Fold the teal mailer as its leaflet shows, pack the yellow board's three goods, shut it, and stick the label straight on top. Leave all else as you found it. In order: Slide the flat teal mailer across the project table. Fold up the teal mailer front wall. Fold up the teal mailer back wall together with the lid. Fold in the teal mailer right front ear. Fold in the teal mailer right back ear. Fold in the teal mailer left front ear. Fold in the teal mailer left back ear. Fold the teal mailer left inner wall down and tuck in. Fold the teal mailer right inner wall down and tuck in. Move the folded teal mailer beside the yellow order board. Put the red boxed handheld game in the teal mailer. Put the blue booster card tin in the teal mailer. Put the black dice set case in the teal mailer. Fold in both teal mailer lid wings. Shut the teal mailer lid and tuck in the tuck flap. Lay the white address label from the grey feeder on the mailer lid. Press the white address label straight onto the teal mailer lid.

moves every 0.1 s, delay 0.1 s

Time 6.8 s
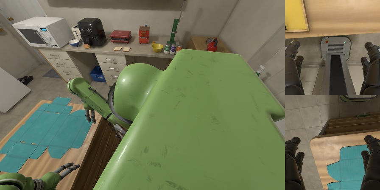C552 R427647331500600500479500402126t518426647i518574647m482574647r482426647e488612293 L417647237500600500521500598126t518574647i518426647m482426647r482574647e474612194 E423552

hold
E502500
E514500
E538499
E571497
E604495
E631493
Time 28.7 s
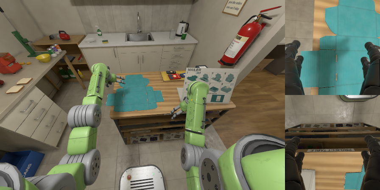C548 R575647337500600500401500489126t518426647i518574647m482574647r482426647e558612267 L446636408510585551598483510126t518574647i518426647m482426647r482574647e449585298 E494548

hold
L500499499
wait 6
L500499498
L500498497
hold
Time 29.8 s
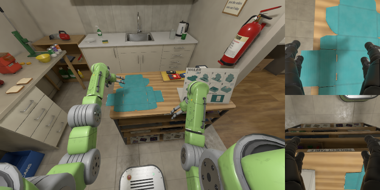C549 R575647337500600500401500489126t518426647i518574647m482574647r482426647e558612267 L446635407510585551598482511126t518574647i518426647m482426647r482574647e449585298 E494548

hold
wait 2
R501500499
R503501498500499498500
R505503497499497496500
R507504497498496494500
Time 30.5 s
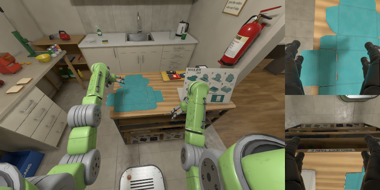C549 R576647337502600500401502488126t518426647i518574647m482574647r482426647e558612266 L446635407510585551598482510126t518574647i518426647m482426647r482574647e449585298 E494548

R510505497498495492500
R513506497498494490500
R516507497497493489500e498501498 Le500501502
R518507498497491487500e498500499
R520506499497489485500e497503498
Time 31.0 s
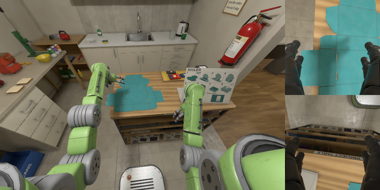C549 R583651336519598496404517477126t518426647i518574647m482574647r482426647e557613266 L446636407510585551598482511126t518574647i518426647m482426647r482574647e449586298 E494548

R521505500497488484500e497505498
R522503502497487482500e497504497
R522502505496485481500e497504496
R522500508496483479500e496504495
R521497512497481478500e496505494
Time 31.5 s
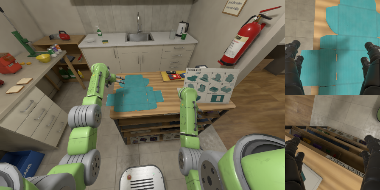C548 R595653338549587498423542453126t518426647i518574647m482574647r482426647e555615264 L446635407510585551598482511126t518574647i518426647m482426647r482574647e449586298 E494548

R518494517497479477500e496505493
R514492521497477476500e497505493
R510490526497475475500e497505492
R505488529498474474500e497506492
R500485531499474473500e498506491
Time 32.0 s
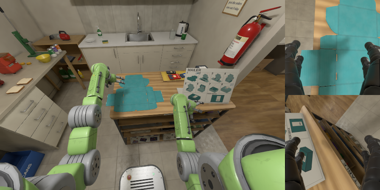C548 R604649350577560520470562427126t518426647i518574647m482574647r482426647e554618260 L446636407510585551598482510126t518574647i518426647m482426647r482574647e449586298 E494548

R495483532500474472500e498506490
R489483533502473471500e499504489 Le500501501
R480486533502472472500e499505487
R468491532501469473500e500504487 L500500499e500502502
R455499531499466474500 Le500499501
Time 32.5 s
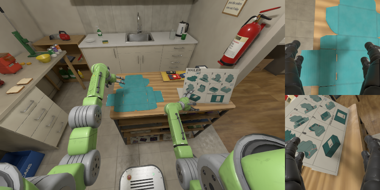C548 R598640369579520559538560429126t518426647i518574647m482574647r482426647e553620254 L446636407510585551598482511126t518574647i518426647m482426647r482574647e449587298 E494548

R444508530494463474500
R435516529488462471500
R429520527484461466500
R426522524483460461500
R426519521486461459500
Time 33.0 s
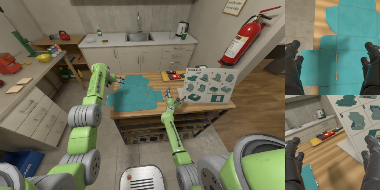C548 R564646385531505595594511469126t518426647i518574647m482574647r482426647e553623252 L446635407510585551598482511126t518574647i518426647m482426647r482574647e449586298 E494548

R425511519490462460500
R425501517494462463500
R427490514498462467500
R431484510500464469500e497504524
R436483504502465470500e496498526
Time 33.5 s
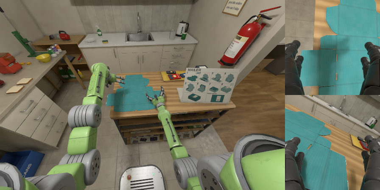C548 R524649394472516595578447532126t518426647i518574647m482574647r482426647e552625261 L446636407510585551598482511126t518574647i518426647m482426647r482574647e449586298 E494548

R443485498503466471500e495495527
R452488493503468471500
R460490490504469470500
R469493488504470470500e494497526 Le500498502
R477495487504472471500e494498526 Le500497502
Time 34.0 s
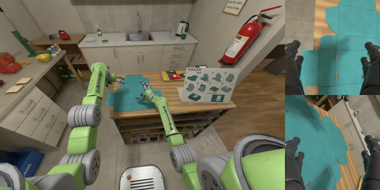C549 R496643391437537569513418555126t518426647i518574647m482574647r482426647e549622273 L446635407510585551598482511126t518574647i518426647m482426647r482574647e449585298 E494548

R486496488504474471500e494495525 Le500497502
R493496488505475472500e494490523
R499495489504477473500e494489522
R505494490504479473500e493490522 Le500500502
R510493492504480474500e493490520
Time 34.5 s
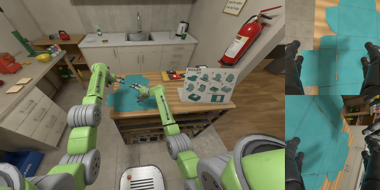C549 R491643384438565544449424540126t518426647i518574647m482574647r482426647e546618283 L446635407510585551598482510126t518574647i518426647m482426647r482574647e449585298 E494548

R513493493503482476500e494490520 Le500499501
R515491495503483477500e493489518
R517489496503485478500e494489517
R518489497502486480500e494491516 Le500500502
R519488498502488481500e494490515
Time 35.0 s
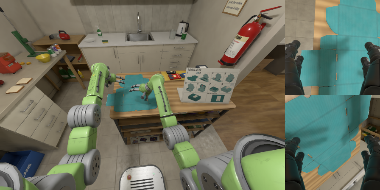C549 R500640381458585533413452513126t518426647i518574647m482574647r482426647e543614291 L446635407510585551598482511126t518574647i518426647m482426647r482574647e449585298 E494548

R519487499502490483500e495490512
R518489499501491484500e495491511
R516489499501492486500e495493511
R514489499501493488500e496494510 Le500500502
R511490499500495491500e497494507
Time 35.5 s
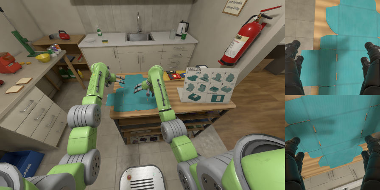C549 R510634381478593530402478496126t518426647i518574647m482574647r482426647e541610295 L446635407510585551598482511126t518574647i518426647m482426647r482574647e449585298 E494548

R509491499500496492500e497494506
R508494499500497494500e498496504
R505496499501498496500e499498503
R503497500e499499502
Re499499502
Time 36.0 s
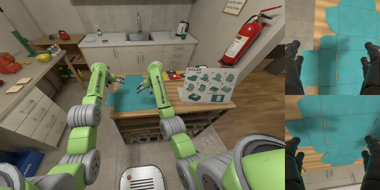C549 R514632381487594530401489489126t518426647i518574647m482574647r482426647e540609297 L446635407510585551598482510126t518574647i518426647m482426647r482574647e449585298 E494548

R501499499
hold
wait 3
R501498498
hold
R500499498
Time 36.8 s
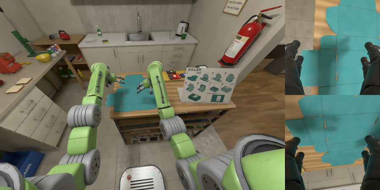C549 R514631381487594530401489489126t518426647i518574647m482574647r482426647e541608296 L446635407510585551598482510126t518574647i518426647m482426647r482574647e449585298 E494548

hold
hold
R501500510501500500500 L498499504t500498500i500502500m500502500r500498500
R502501521503500500500e499497509 L496499508t500492500i500508500m500508500r500492500e498502511
R503502527504500500500 L495503509t500488500i500512500m500512500r500488500
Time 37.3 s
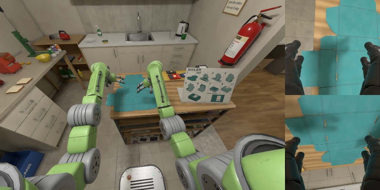C548 R514631386487594532401490489126t518426647i518574647m482574647r482426647e540607299 L445635409510585551598482510125t518571647i518429647m482429647r482571647e448585300 E494548

R502503527504500500500 L496507507t500489500i500511500m500511500r500489500
R502503525504501501500 L498509505501500501500t500492500i500511500m500511500r500489500
R502504523504501501500 L498510502t500494500i500511500m500511500r500489500
R503506523505500500500 L499511501t500495500i500511500m500511500r500489500
R502508523505500500500 L499510502t500495500i500511500m500511500r500489500
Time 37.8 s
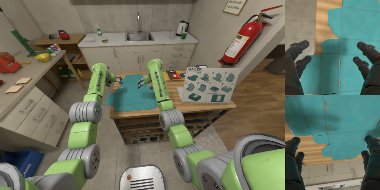C549 R515634399487592537401490489126t518426647i518574647m482574647r482426647e540605306 L444640412509585551598483510092t518556647i518448647m482448647r482552647e447587302 E494548

R502511522504501501500 L499511503t500493500i500510500m500510500r500490500
R501513521504501501500 L498510504t500492500i500504500m500504500r500496500
R501515520504500500500 L498511504t500491500i500504500m500504500r500496500
R502516519504500500500 L498510503t500499500i500501500m500501500r500499500
R502518518504501500500 L498511501t500494499i500516498m500516498r500484498
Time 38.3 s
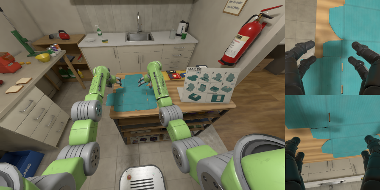C549 R515641411486590542401490489126t518426647i518574647m482574647r482426647e540605311 L443646414509585551598483510073t518546647i518457647m482457647r482543647e447588305 E494548

R502519517504501501500 L499512501t500501500i500502500m500502500r500498500
R502520517503500501500 L499512502t500496500
R502519518503500500500 L499512502
R502519518504500500500 L499513501i500497500m500497500r500503500
R502518516 L499512501
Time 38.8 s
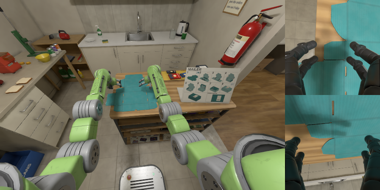C549 R516652421486587546401490489126t518426647i518574647m482574647r482426647e540604316 L442653416509585551598483510067t518542647i518459647m482459647r482541647e446590307 E494548

R501511509503501500500 L499507500
R500503502502501500500
hold
hold
hold
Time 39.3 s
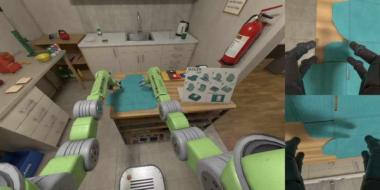C549 R516655424486586548401490490126t518426647i518574647m482574647r482426647e540604317 L441655417509585552598483510067t518542647i518459647m482459647r482541647e446590308 E494548

hold
R503511500e501492502 L503510499
R505521500e501491503 L505520500e502510505
R504519500 L504519500
R502512499e500497503 L502513498e501512503
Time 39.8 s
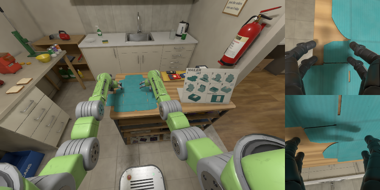C549 R517663425486587548401490490126t518426647i518574647m482574647r482426647e541603318 L443663417509585551598483510067t518542647i518459647m482459647r482541647e447594309 E494548

R501507499 L501506498
R501507497 L500507497
hold
R500503498 L501505498
L501505498
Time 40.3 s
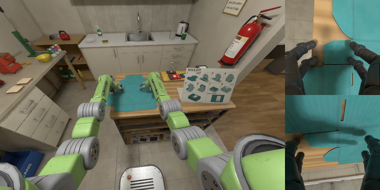C548 R518665425487586549401490490126t518426646i518574647m482574647r482426647e541603319 L442664418509585552598484510067t518542647i518459647m482460646r482541647e447596310 E494548

Lm500498501
R500503498t501501500 L502505497
R496503492 L507505492m500497501e503512494
R492503485e499520488 L512505486e503511494
R494502476498499501500t502502501e500525483 L510506476498500499500e505517481
R498502469496499501500t502503502e502523480 L506506468496500498500e503522477
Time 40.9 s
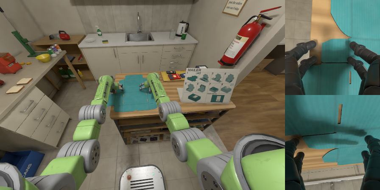C549 R516665421487586549401491489126t517424645i518574647m482574647r482426647e540609314 L445664415509585552598484510067t518542647i518459647m482457646r482541647e449601304 E494548

R501502467495500501500 L503506465495500498500m500500501
R501503467495500501500t502503502 L503506466495501498500
R502503468495500501500t502503501 L502506466495501498500
R501503468495500501500 L502506466495500499500
R501503467495500501500 L502506466495500499500
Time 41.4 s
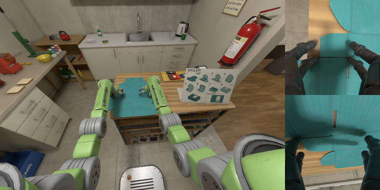C548 R516666406487589543401490489126t518425647i518574647m482574647r482426647e542619303 L446665399510588546598484510067t518542647i518459647m482460647r482541647e449609291 E494548

R501503467495500500500t501503501 L503506466495501498500
R501503467495499500500 L502506466494501498500m500497501
R501503468495499501500 L502506467494500498500
R501503468495500501500 L502506467495500498500
R501503469495500501500 L502507468495501498500m500496500
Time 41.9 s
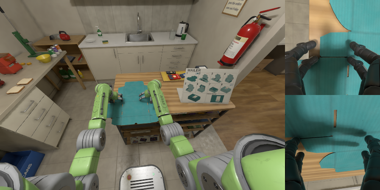C548 R517666390487592536401491488126t518426647i518574647m482574647r482426647e543624292 L447666383511591540598484511067t518542647i518459647m482459647r482541647e450612280 E494548

R501503479 L502507478
L501506490
Rt501503500
hold
R500501500 L500504498
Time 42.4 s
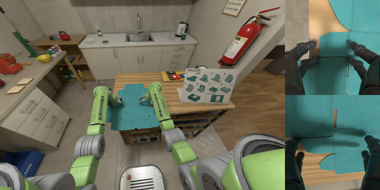C548 R517666383487593533401491489126t519426646i518574647m482574647r482426647e544625290 L448666376511592537598484510067t518542647i518459647m482459646r482541647e451613277 E494548

R500492500 L499495499m500496501
R499483501499500501500t501504502 L500486497
R489484497496500499500t500501501 L510482482503500500500m500499501
R477492490492500496500t499498500 L521485463505500502500m500502500
R470498486490500495500 L524490452506500503500e511516448
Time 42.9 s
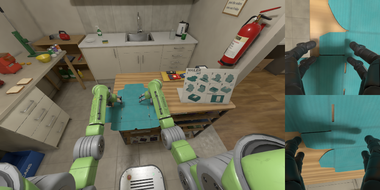C549 R515662382489595529401491489126t519429647i518574647m482574647r482426647e541620291 L451661370511592538598484510067t518542647i518459647m482456647r482541647e453613266 E494548

R470498486490500495500 L521493450505500503500
R472501486489500495500t500499500 L518499449503500504500m500501500
R475502486489500495500 L517500449502500504500
R481506484490500496500 L517502448502500504500
R487508481491500498500 L518502448503500505500
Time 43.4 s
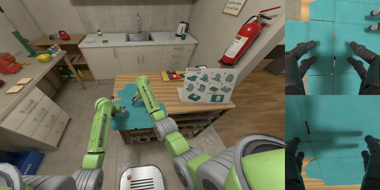C548 R500661375498599510400499490126t518426647i518574647m482574647r482426647e532612299 L461658346505589546599490510067t518542647i518459647m482458647r482541647e456616238 E494548

R494510480493500499500 L521504449503500505500
R499512483495500499500 L523506451502500505500
R501513488496500500500 L524509454502500505500
R501513493 L523515456503500504500
R501513497 L519526462502500503500
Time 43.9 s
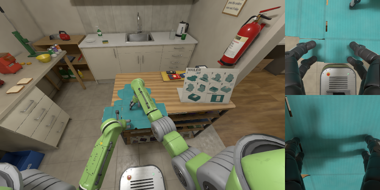C548 R498668367500600500400500490126t518426647i518574647m482574647r482426647e531613298 L472661321496586551600499510067t518542647i518459647m482458647r482541647e446620216 E494548

R500513498 L515532469502500502500
R501513498t500501500 L509523482
L503509494
Rt500502501r500502501
Rt500503501
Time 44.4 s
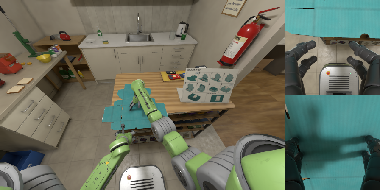C548 R498668368500600501400500490126t519424646i518574646m482574647r482425646e531613299 L477671311494584553600501510067t518542647i518459647m482458647r482541647e439622213 E494548

hold
hold
Rt500503501r500503501 L501500502
Rt499504501 L501501503
Rt499504502 L501501503
hold
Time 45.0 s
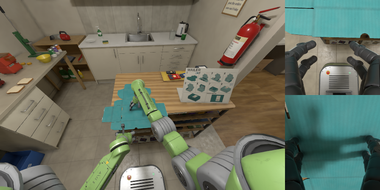C548 R498668368500600501400500490126t519425646i518574646m482574646r482425646e531613299 L477671311494585553600501510067t518542647i518459647m482458647r482541647e439623214 E494548

hold
Rt500505502
Rr500503502 L500507502
Ri500499501 L500526502
L500535505
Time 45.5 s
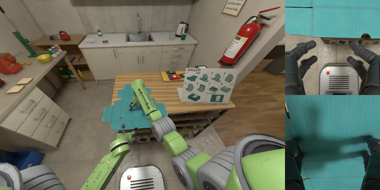C548 R498668368500600500400500490126t519425646i518575646m482574646r482425647e531613299 L477675312494585553600501510067t518542647i518459647m482458647r482541647e439624214 E494548

L499516511
Rt499505502r500503501 L498491515
Rr500504501 L499481513
L500482509501500500500
Rt499506502 L500482507
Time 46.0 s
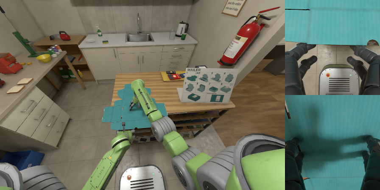C548 R498668368500600501400500491126t518425646i518575647m482574646r482426647e530613299 L476674317494584553600501509067t518541647i518458647m482458647r482541647e443625216 E494548

Ri500498501 L500480510
Rm500499501 L499476518499500500500
L499473524496500499500
Rt500506502i500497501 L500473527493499499500
L499477528490499499500
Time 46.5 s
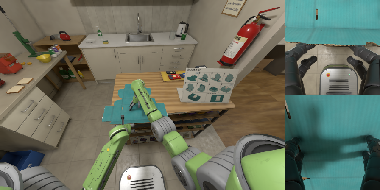C548 R498668368500600501400500491126t518426646i518575646m482575647r482426647e531613299 L475663324495587550600500509067t518541647i518457647m482458647r482541647e449624224 E494548

L499483530488499499500t501502500
Ri500496501 L498490533486500499500
Rm500498500 L498497536484500499500i500501500
L497503535483499498500i500502500
Rm500497501 L498508528486499498500t501502500
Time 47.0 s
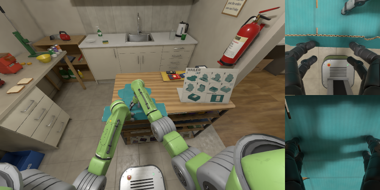C548 R498668368501600501400501491126t518426646i518575646m482575646r482426646e530613299 L474660339497597525600500509068t518542647i518458647m482458647r482541647e459618252 E494548

Rt500506503i500495502 L498512520489499499500
L499515516490500499500i500501500
L499514511492499500500
Ri500495502m500497501 L501502498497499500500
L502493484502499501500t503502501
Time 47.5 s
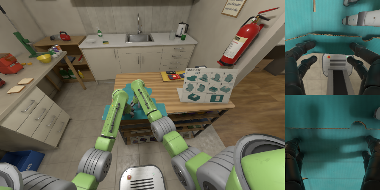C548 R498668368500600501400501491126t518425647i518575646m482574646r482426646e530613299 L474661344499599512600499509067t518541646i518458646m482458647r482541647e460614263 E494548

Rt501507502 L503489473504499501500
R501511497 L499485473504499499500i500499500
R501506497 L487476489500499492500i500499500
R501501497i500495503 L474469507497500486500
R501498494 L464473518497500482500t500499500
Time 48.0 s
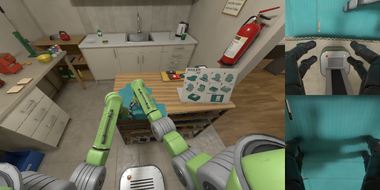C548 R498668367500600500400500490126t518428647i518573647m482574646r482427647e530613298 L469650336510598516599489509069t520543647i518459646m482458647r482541647e457612253 E494548

R501495491i500496502r500502501 L458482520498499482500t499499500
R501493486t501502500m500500501r500501501 L456488520498499482500
R501493483t500499499i500500499m500501499r500498499 L458492520499498482500t499499500
R502496481t500495498i500503498m500502499 L465495521503497484500t499499500
R502498479t500495498i500504498r500498499 L475498522507496486500
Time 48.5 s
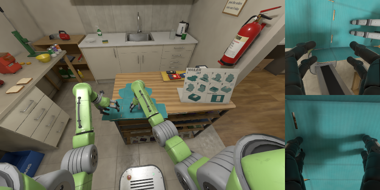C548 R498665359500600500400500490124t519430648i518571648m482573647r482428647e533614291 L449644347541590515590457512068t519542647i518458646m482458647r482541647e447606266 E494548

R503500478t500496499m500501500 L486501523510495487500
R503500479 L493503523512494488500
R503501480 L496503523514494489500
R502502483 L496503523514493489500
R502504487 L496504523514493489500
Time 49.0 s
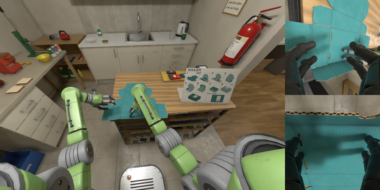C548 R499666349500600500400500490126t519426646i518573647m482574647r482426647e536617282 L443644360557573537576436509067t518542647i518458646m482458647r482541647e441612268 E494548

R502505491 L496504523514493488500
R502506494500500500500 L496504524514493488500
R501506497501500500500 L497504524514493488500
R501506498503500500500 L497504524514493489500
R501506497504500500500 L497504523513493489500
